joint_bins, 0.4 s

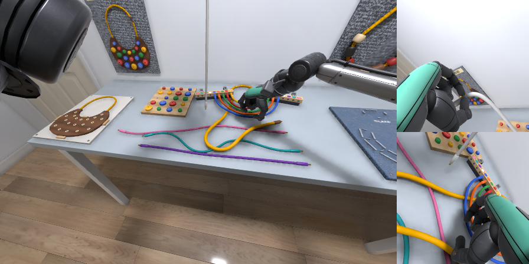R joints 106 38 -89 84 87 -54 3, 655 -82 54, 0 0 -100, 72 69 0, 16, tips 17 26 106, 17 69 108, 6 43 75, -10 40 66, -21 39 59. L joints 130 3 -56 52 16 -100 50, 694 108 486, 47 27 -84, -72 -42 -55, 0, tips 18 -36 109, 19 -55 108, 7 -45 63, -10 -43 56, -22 -42 51. Torso joints 125. Base. Head 10 27. Camera 217 16 380, 71 16 -69, 17 -98 -5

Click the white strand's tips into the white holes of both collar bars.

128 128 128 128 128 128 128 41 128 128 128 128 128 128 128 128 128 128 128 128 128 128 128 128 128 128 128 128 128 128 0 128 128 128 128 128 128 128 128 128 128 128 128 128 128 128 128 128 128 128 128 128
